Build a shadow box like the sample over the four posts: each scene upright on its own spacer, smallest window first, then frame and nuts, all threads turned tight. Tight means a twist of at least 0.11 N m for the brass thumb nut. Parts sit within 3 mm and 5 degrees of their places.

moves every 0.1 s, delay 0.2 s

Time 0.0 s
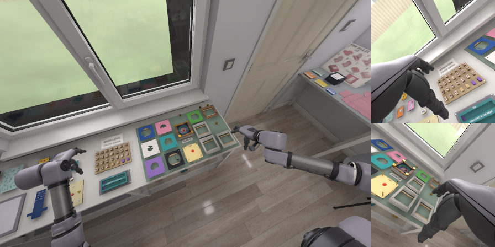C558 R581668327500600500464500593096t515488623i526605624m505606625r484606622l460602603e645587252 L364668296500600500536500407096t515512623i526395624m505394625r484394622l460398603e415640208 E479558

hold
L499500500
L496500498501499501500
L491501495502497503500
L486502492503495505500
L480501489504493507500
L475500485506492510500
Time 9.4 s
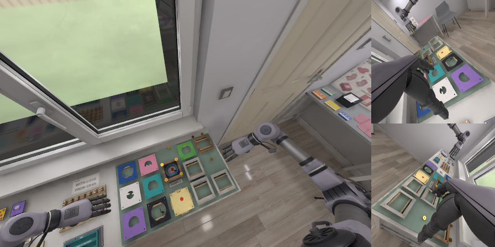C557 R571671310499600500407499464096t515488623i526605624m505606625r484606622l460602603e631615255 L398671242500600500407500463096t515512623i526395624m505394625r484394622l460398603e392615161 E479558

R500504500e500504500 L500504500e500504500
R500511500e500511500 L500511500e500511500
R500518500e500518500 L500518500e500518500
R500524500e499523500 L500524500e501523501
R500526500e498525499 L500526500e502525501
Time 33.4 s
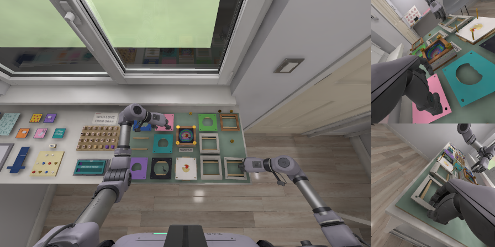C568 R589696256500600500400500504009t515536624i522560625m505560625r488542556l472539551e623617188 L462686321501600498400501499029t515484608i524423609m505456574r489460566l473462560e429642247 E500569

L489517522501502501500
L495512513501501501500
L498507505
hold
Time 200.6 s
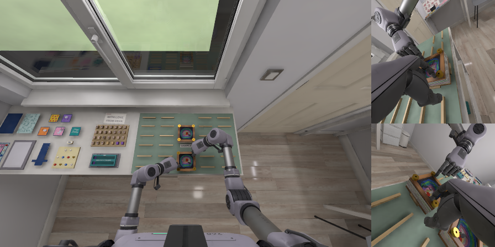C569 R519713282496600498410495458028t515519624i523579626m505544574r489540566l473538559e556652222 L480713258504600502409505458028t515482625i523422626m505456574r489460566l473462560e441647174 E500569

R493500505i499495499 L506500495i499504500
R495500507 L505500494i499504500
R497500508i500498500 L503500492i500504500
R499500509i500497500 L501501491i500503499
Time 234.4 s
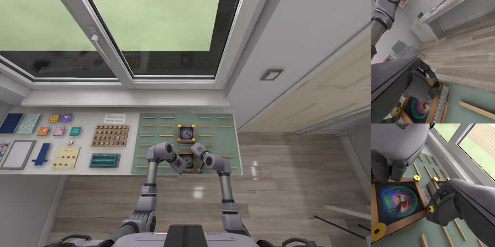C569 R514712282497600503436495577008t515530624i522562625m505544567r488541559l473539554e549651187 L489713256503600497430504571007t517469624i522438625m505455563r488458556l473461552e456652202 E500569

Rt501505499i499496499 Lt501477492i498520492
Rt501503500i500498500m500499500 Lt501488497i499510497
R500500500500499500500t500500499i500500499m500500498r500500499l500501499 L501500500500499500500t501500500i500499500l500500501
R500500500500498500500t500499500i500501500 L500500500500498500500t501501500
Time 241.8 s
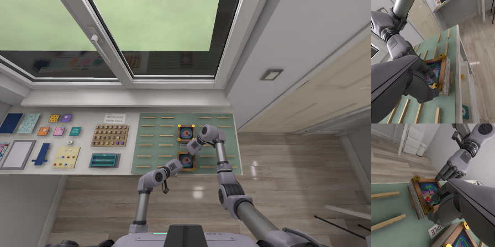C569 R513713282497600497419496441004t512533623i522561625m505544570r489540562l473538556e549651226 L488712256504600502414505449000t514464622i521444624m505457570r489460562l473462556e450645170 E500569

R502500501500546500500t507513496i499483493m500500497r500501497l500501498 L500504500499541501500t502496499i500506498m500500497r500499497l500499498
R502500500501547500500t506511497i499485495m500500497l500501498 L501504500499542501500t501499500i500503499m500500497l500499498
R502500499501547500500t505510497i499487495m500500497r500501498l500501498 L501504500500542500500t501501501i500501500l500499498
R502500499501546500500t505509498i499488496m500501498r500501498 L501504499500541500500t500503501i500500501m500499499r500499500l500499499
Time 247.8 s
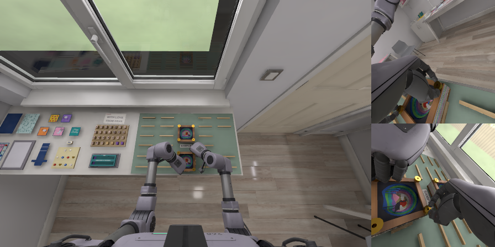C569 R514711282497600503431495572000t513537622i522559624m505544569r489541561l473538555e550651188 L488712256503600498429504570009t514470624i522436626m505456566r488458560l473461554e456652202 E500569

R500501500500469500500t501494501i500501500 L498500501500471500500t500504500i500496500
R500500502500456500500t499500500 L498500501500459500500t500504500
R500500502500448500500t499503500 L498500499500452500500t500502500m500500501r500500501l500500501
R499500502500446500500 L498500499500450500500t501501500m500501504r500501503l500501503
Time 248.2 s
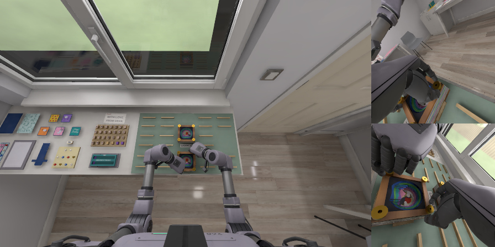C569 R514712281496600502415496552019t516522625i522568626m505544574r489540566l473537560e553652194 L488712256504600498414504551012t514472624i522435626m505456566r488459560l473461554e452652197 E500569

R499500501499445500500t500502500 L499500499501448500500m500500506r500501505l500501504
R497499501499444500500 L499500499501447500500m500500506l500501504
R498499500499451500500 L500500499501454500500m500500504r500500503
R498499499499461500500 L500500500501463500500i500501500
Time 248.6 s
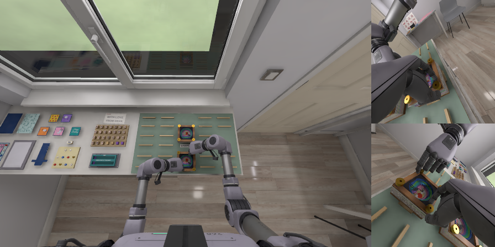C569 R514713282496600500402496478016t515525625i522568625m505544574r489540566l473537560e553653215 L487713256503600500402503481015t515474624i522432626m505457570r489460563l473462556e448649179 E500569

R498500499499475499500 L501499500501477500500r500500501l500500501
L500500499501490500500
R500499500500497500500 L500500500
hold
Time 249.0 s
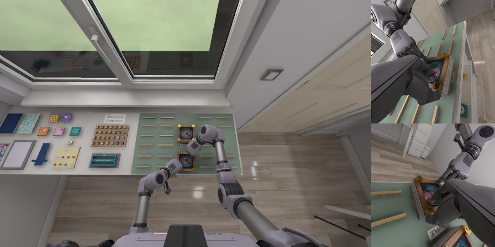C569 R513713281497600497430496429015t515525625i522568625m505544574r489540566l473537560e547650229 L487713256503600502425504434015t515475624i522432626m505457574r489460565l473462559e453643166 E500569

R500500500
Rt500505500i500497500 Lt500498501i500505500
R500501500500501500500t500506500i500496500 L500500500500501500500t500496501
R500500500500502500500i500496500 Lt500496500
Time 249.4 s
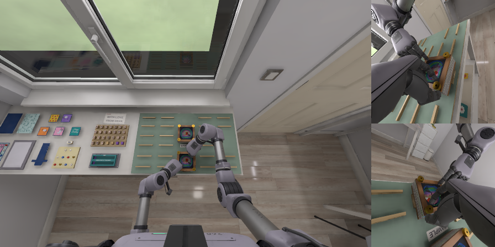C569 R513712281497600497432496427015t515525625i522568625m505544574r489540566l473537560e547650229 L487713256503600503427504432015t515475624i522433626m505457574r489460566l473462559e453642166 E500569

Rt500504499i500497499 L500500500500502500500t500496499i499505499
R499500500500502500500t501513496i499489496m500500498r500500498l500500498 L500500500500502500500t500497500i500501500
Rt502521493i498482493m500500497r500500497l500500497 L500500501500502500500
R500500500500506500500t502524491i498479492m500500497r500500497 L499500500500506500500i500501499
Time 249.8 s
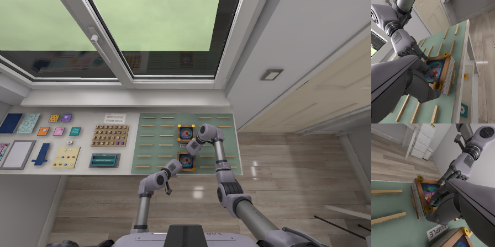C569 R513712281497600497430496428009t515530625i522564625m505544574r489540566l473537560e547650229 L487712256503600503426504433009t515471624i522437626m505457574r489460566l473462559e453642166 E500569

R500500500499514500500t503525490i498478491m500500497r500500497l500500497 L499500500500513500500t500497499
R501500500500525500500t504525490i498478491m500500497r500500497 L500500501500523500500
R501501500500535500500t505523491i498480492m500500497r500500497l500500498 L500500501500532500500
R502502500500541500500t505518494i499485494m500500497r500500497l500500498 L500500501500539500500i500502500
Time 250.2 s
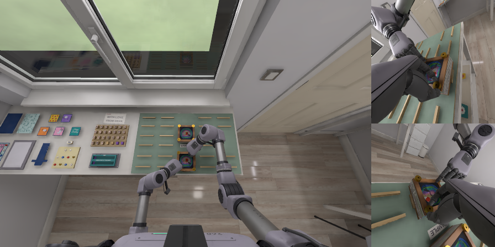C569 R513712281497600497423496436005t513532624i522561624m505544570r489540563l473537557e548651227 L487712256503600503419504441008t515470625i522437626m505457574r489460566l473462559e451644168 E500569

R502504500500543500500t503510497i499489496m500500497r500501497l500501498 L501500500499541500500t500498499
R502504499501544500500t503506498i499493497m500500497r500501497l500501498 L501500501499541500500t500493498i499507498m500500499r500500499l500500499
R502504499501545499500t504502500i500497499m500500497l500501498 L501500501499541500500t501488497i499512496m500500497r500500497l500500497
R502504499500545499500t504500501i500499500r500501498 L501500501499541500500t501488497i499512496
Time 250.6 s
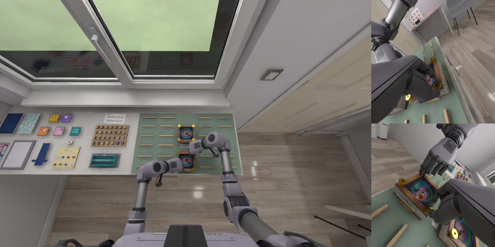C569 R513712282496600498401495486000t512539622i521557624m505544566r489540559l473538554e554653214 L487713256504600501401504489008t515470624i522436626m505457574r489460566l473462559e448649181 E500569

R502504499500544500500t505497501i500501500m500501499r500502499l500501499 L501500500499541500500i499512496m500500497r500500497l500500498
R502504497501540500500t504496501i500503501m500500501r500501501l500501500 L502499499500537500500t500490497i499511496m500500497r500500497l500500498
R501505497501531499500t504495501i501504501m500500503r500500503l500500502 L501499499500529500500t499491498m500500497l500500498
R499505497500520499500t503496501m500499504r500499503 L500500498499518501500t498491498i499510497m500500497r500500497l500500498
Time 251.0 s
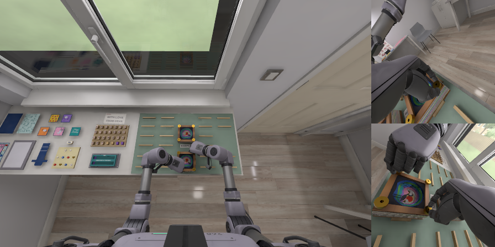C569 R514711282496600501413496548000t512539622i521557623m505544564r488542556l473539552e553653196 L488713256504600499412504547006t516468624i522437626m505457571r489460562l473462557e451652196 E500569

Rt503501500i500498500m500500502 L499500498499509501500t501493498i499509497m500500497l500499498
Rt503506499i500493498m500500499r500500499l500500499 Lt502495499i500508498m500500497r500499497l500499498
Rt503510498i499488496m500501498r500501498l500501498 Lt502496499i500506498l500499498
Rt503508498i499491497m500500497r500501498 Lt502497499i500505498m500499499r500498499l500499499
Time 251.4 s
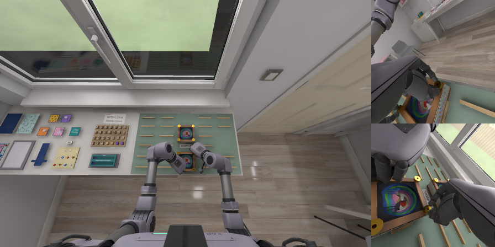C569 R514711282497600503432495573000t513538622i522559624m505544567r488541559l473539554e549651187 L489713257503600498430504571005t514467624i522438625m505456567r489460559l473462554e456652202 E500569

Rt503506498i499494498m500500499 Lt502498500i500504499m500499501r500499501l500499500
R498505497499498500500t503498500i500501500m500499503r500499503l500499503 Lm500500502r500500502l500500502
Rt503490502i501508502m500500506r500497507l501498506 Lt501493498i499508497
R499505497499497500500t502487502i501511502m500501507r500498508l500498507 Li499509497m500500499r500500499l500500499
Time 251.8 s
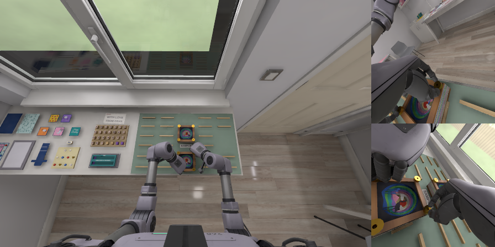C569 R514711282497600504432495573000t513539622i521557624m505544564r488542557l472540552e549651187 L489712256503600498430504571007t514468624i522437625m505456565r488458557l472461552e456652202 E500569

R499505497500491500500t502485503i501513503m500500506 Lt501495498i499506498
R500505497500482500500t503484503i501506501 Lt502494499i499508498r500500499
R500505496499469499500t503483503i500501500r500500501 Lt503491497i499512496m500500499r500500499
R500506497499455499500t503482503m500500501 Lt504488497i499514496m500499499r500499499l500499499
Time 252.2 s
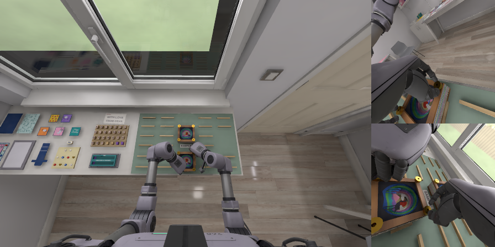C569 R514711282496600503428495569005t514535622i522567626m505544572r489540565l473537559e550651189 L489712256503600497430504571006t514468624i522437625m505456565r488458558l472461552e456652202 E500569

R499501501500447500500t500496501 Lt504489497i499512496m500499498
R499499503500445500500t499504500 Lt504489497i499510496
R499500501499444500500t498506499 Lt503492498i499509497r500500499
R498500501499445500500t499505499 Lt503494499i499507498
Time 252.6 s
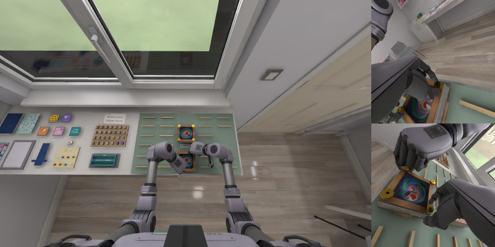C569 R514713281496600501402496518022t517518625i522568626m505544574r489540566l473537559e554653203 L489712256503600498430504572006t514468624i522438625m505455564r488457557l472460551e456652202 E500569

R497499500499451501500 Lt503493499
R496499499499461500500 Lt503493498
R498499499499475500500 Lt503494499i499507498r500500501
R499500499499488500500 Lt503496499i500505498m500501502l500501501
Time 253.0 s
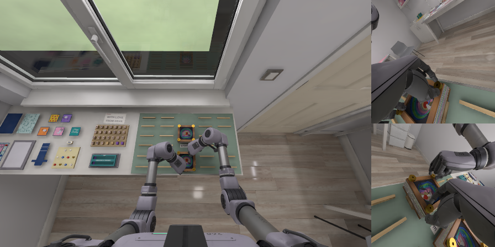C569 R513713282496600498417496444016t515525624i522568626m505544574r489540566l473537559e550651224 L489712256503600498430504572007t514468624i522437625m505455563r488457556l472460551e456652202 E500569

R500500500 Lt503498500i500504499m500501503r500501503l500501502
Lm500501504r500501503l500501503
Lt502497499m500501503r500501503
Lr500501502
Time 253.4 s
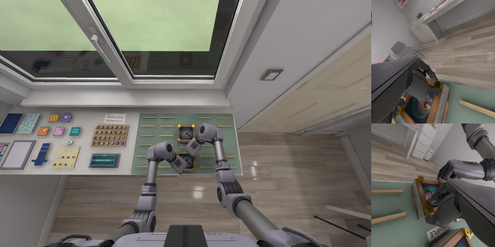C569 R513713281497600497432496427015t515525624i522568626m505544574r489540566l473537559e547650229 L489712256503600498430504572007t514468624i522437625m505456565r488458557l472461552e456652203 E500569

Rt500501500i500498500 Lt502498499i500503499m500500502r500501502l500501501
R500500500500501500500t500504500i500494500 Lt502497499i500504499m500500502l500501502
Lt502494499i499506498m500500501l500500501
R500500499500502500500t500504500 Lt502490498i499510497m500500498r500499499l500499499
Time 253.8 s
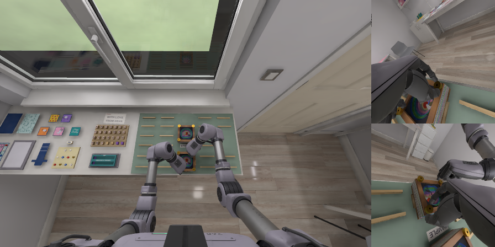C569 R513712281497600496432496427014t515526624i522567626m505544574r489540566l473537559e547650230 L489712256503600497430504572007t515469624i522437626m505456568r489459561l473462555e456652203 E500569

Ri500496499 Lt502488497i499512496m500500497r500499497l500500498
R499501500500502500500t501509497i499489496m500500498r500500498l500500498 Lt502489497m500500497l500499498
R499501500500503500500t501513496i499485495m500500497r500500497 Lt503491497i499509497m500500497r500499497l500499498
R500500500500510500500t501511496i499487495m500500497r500500497l500500497 Lt503493498i499508498l500499498
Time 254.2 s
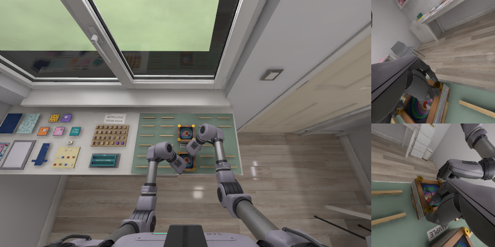C569 R513712281497600497430496429008t515530624i522562626m505544574r489540566l473537559e547650229 L488712256503600497430504571006t514468624i522438625m505456567r488458559l473461554e456652203 E500569

R501500501500519500500t502513496i499486494m500500497r500500497 Lt503494498i499507498m500499498
R502500501500530500500i499486495m500500497r500500497l500500498
R502500501501538500500i499486495m500500497r500500497l500500498 Lt503494499m500499500
R502500501501543500500t506516495i499482493m500500497r500500497l500500498 Lt503493499
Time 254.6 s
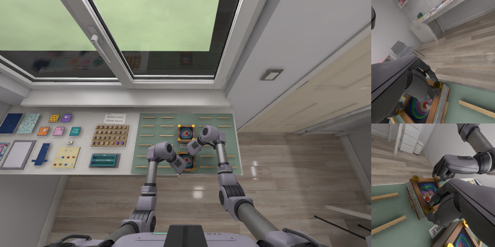C569 R513713281497600497417496445005t513532623i522561625m505544570r489540562l473538556e549651226 L488712256503600497430504571007t514469624i522438625m505456564r488457557l472460552e456652202 E500569

R502500501501544500500t508515496m500500497r500501497l500501498 Lt503491498i499508497
R502500500501544500500t508513496i498483493m500500497l500501498 Lt503492498
R502501497500544500500t507511497i499485494m500500497r500501498l500501498 Lt503494498i499507498
R502504496500544500500t502505499i499493498r500501499
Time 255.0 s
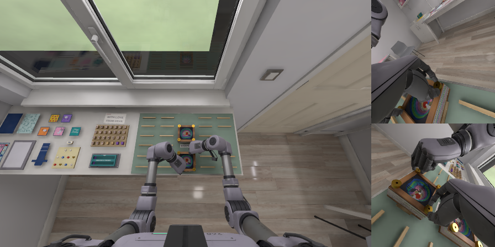C569 R513712282496600500400496503003t513533623i522560625m505544566r488541558l473538554e554653211 L488712256503600497430504571007t514468624i522438625m505455564r488457557l472460552e456652202 E500569

R501504497500542499500t503504499i500492497m500501498r500501499l500501499 Lt503492498i499508498
R501504496500535499500t503503499i500495498r500501499l500501499 Lt503490497i499511496m500500499
R500504496500526499500t504499500i500499499r500501499 Lt503489497r500500499l500500499
R500504496500514499500t504497501i500502501l500501499
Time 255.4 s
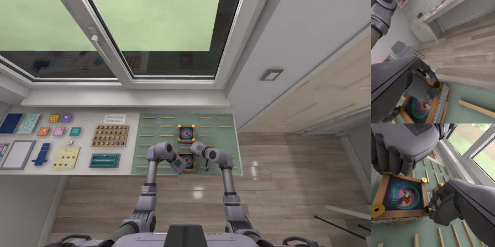C569 R514711282496600502420495560000t511537622i521554623m505544563r488542557l472539552e552652193 L488713256503600497430504571007t514468624i522438625m505455564r488457557l472460552e456652202 E500569

Rt504495502i500503501m500500501r500500501l500500501 Lt504488497i499512496
Rt504498501i500501501 Lt504486496i499514495
Ll500499500
R499505497499499500500t503500501i500499500 Lt504487496
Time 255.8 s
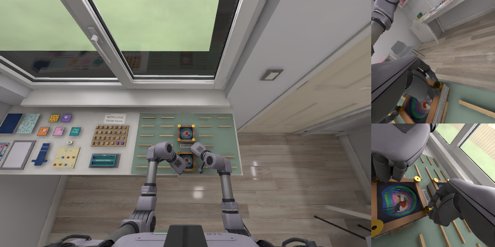C569 R514711282497600504433495574000t513537622i521555623m505545564r488542557l472540552e549651187 L488713256503600497430504571006t514468624i522438625m505455563r488458556l472460551e456652202 E500569

R499505497499498500500t502497501i500502500m500499503r500499502l500499501 Li499513496
R499505497499497500500t502492502i501508502m500499507r500499505l500499504
R499505497t502489502i501512502m500499509r500499505l501498506
R500505497499495499500t502488503m500500507r500499506l500499506 Lt504489497i499511496
R500505496499486499500t502487503r500499505 Lt504491498i499510497
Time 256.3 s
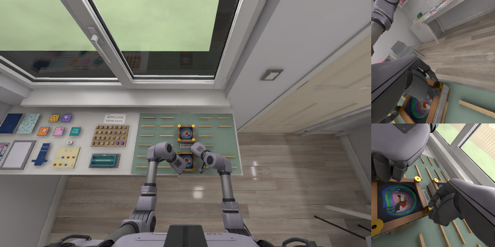C569 R514711282496600504432495573000t513536622i521558624m505544567r488541559l473539554e549651188 L488713256503600497430504571006t514468624i522438625m505455563r488458556l472459551e456652202 E500569

R501505496499475499500t502486503 Lt504492498i499509497
R501506496499462500500t502484503 Lt504493498i499508497
R500503500500451500500t501495500 Li499507498
R499500502500446500500t500502499
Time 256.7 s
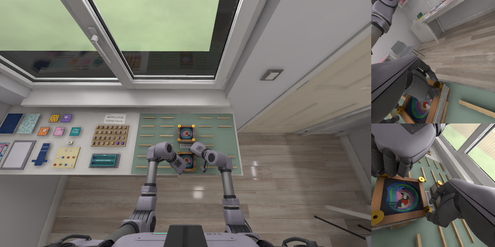C569 R514712281497600502419496559014t515526624i522567625m505544574r489540566l473538560e552652192 L488713256503600497430504571007t514468624i522438625m505455563r488458556l472459551e456652202 E500569

R498500501499443500500t499505499 Lt504489497i499510497
R497499501499444500500 Li499511496
R497499500499445500500
R497499499499455501500 Li499510497
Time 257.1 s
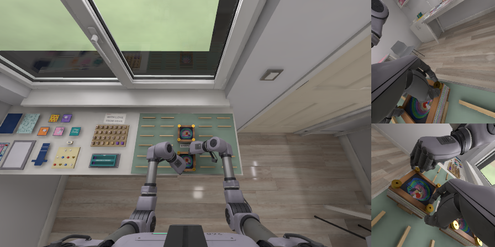C569 R514713282496600500401496489017t516523624i522567625m505544574r489540566l473538560e554653212 L488712256503600498430504571007t515469624i522438625m505455563r488458556l472459551e456652202 E500569

R497500498499468500500
R498500499499481500500 Lt504488497i499512496
hold
Lt504490497i499511496
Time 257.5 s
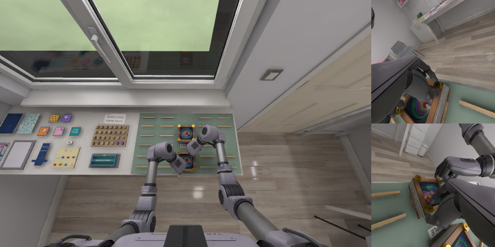C569 R513713281497600498427496431015t515525624i522567625m505544574r489540566l473538560e548651228 L488712256503600498430504571007t515469624i522438625m505455563r488458556l472459551e456652202 E500569

Lt504491498i499509497
Li499508497
hold
Rt500502500i500497500 Lt503492498
R500500499500501500500t500504500i500495500 Lt503491498
R500500499500502500500 Lt504490497i499510497
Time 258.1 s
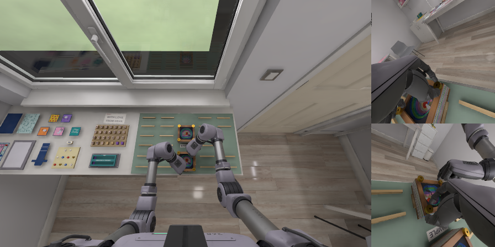C569 R513712281497600497432496427015t515525624i522567625m505544574r489540566l473538560e547650229 L488712256503600497430504571007t515469624i522438625m505455563r488458556l472459551e456652202 E500569

Rt500504500i500497500 Lt504489497i499511497
R500500500500501500500t500503499i500496499
R500500500500502500500t501513496i499486495m500500498r500500498l500500498
R500500500500506500500t502522492i498477490m500500497r500500497 Lt504491498i499509497
